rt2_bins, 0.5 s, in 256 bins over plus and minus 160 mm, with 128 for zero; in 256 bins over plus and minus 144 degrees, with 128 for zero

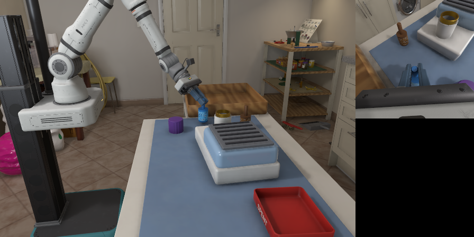R 629 -200 106, 55 -54 -64, -70 -71 1, 14. Base. Camera 417 -1227 444, 9 93 -37, 99 -12 -4

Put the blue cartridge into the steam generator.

0 135 88 208 128 128 123 255 128 128 128
